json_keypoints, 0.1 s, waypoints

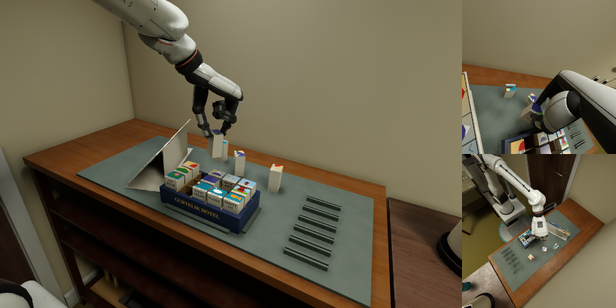R 638 58 171, 2 2 -100, 83 -56 1, 11, tips 21 43 176, 22 90 178, 10 62 92, -14 58 82, -30 58 74. Base. Camera 80 -276 436, 79 40 -46, 47 -88 5
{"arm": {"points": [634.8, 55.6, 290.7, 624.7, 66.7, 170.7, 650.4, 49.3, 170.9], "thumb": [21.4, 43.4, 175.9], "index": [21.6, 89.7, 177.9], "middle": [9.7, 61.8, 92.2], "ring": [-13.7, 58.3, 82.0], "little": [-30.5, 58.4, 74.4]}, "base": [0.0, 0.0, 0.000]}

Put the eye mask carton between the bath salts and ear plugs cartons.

{"arm": {"points": [604.2, 17.8, 295.9, 596.1, 29.3, 176.3, 614.4, 21.3, 175.9], "thumb": [21.7, 51.6, 173.6], "index": [22.7, 81.2, 175.7], "middle": [9.6, 63.4, 89.9], "ring": [-13.8, 58.5, 81.6], "little": [-30.2, 58.8, 73.3]}, "base": [-0.1, -0.3, 0.000]}
